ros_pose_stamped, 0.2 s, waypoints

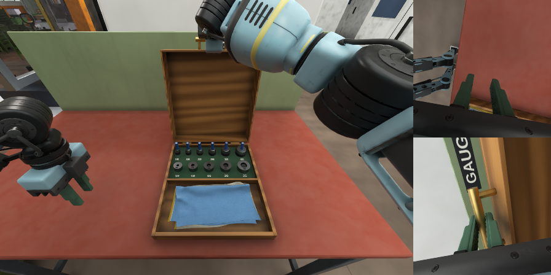R 786 -21 426, 93 0 -37, -37 -1 -93, 14. L 370 312 160, -9 -1 -100, 100 2 -9, 29. Base. Head 0 41. Camera 175 0 518, 75 0 -66, 0 -100 0
right_pose: {position: {x: 0.7856, y: -0.0214, z: 0.4257}, orientation: {x: -0.586, y: 0.584, z: -0.399, w: 0.395}}
right_gripper: {position: 0.0136}
left_pose: {position: {x: 0.3697, y: 0.3124, z: 0.1595}, orientation: {x: -0.699, y: -0.714, z: 0.036, w: 0.030}}
left_gripper: {position: 0.0294}
base: {forward: 0.0000, left: 0.0000, turn_left: 0.000}
head: {pan: -0.001, tilt: 0.720}

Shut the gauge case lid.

right_pose: {position: {x: 0.7700, y: -0.0214, z: 0.4295}, orientation: {x: -0.594, y: 0.589, z: -0.388, w: 0.387}}
right_gripper: {position: 0.0000}
left_pose: {position: {x: 0.3695, y: 0.3123, z: 0.1600}, orientation: {x: -0.699, y: -0.714, z: 0.036, w: 0.030}}
base: {forward: 0.0001, left: -0.0001, turn_left: 0.000}
head: {pan: 0.001, tilt: 0.720}
